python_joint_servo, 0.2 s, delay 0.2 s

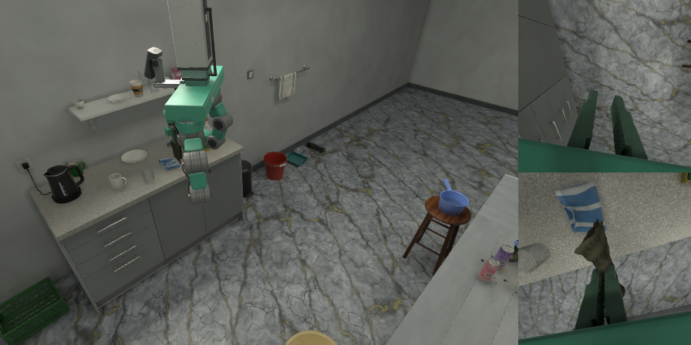R joints 22 -30 40 105 114 155 -42, 318 -361 233, 0 0 -100, -71 -70 0, 5. L joints -73 -66 37 120 144 110 -115, 55 61 139, 0 0 -100, -46 89 0, 22. Torso joints 567. Base. Camera -432 1609 1411, 6 -81 -58, -100 -7 -1
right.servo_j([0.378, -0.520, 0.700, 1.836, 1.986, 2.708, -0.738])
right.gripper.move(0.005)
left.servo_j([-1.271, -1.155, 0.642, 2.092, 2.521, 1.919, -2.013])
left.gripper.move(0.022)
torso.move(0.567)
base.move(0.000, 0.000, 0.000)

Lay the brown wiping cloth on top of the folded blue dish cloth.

right.servo_j([0.378, -0.520, 0.699, 1.837, 1.987, 2.707, -0.739])
right.gripper.move(0.000)
left.servo_j([-1.271, -1.155, 0.643, 2.092, 2.520, 1.919, -2.014])
base.move(0.001, 0.004, 0.006)
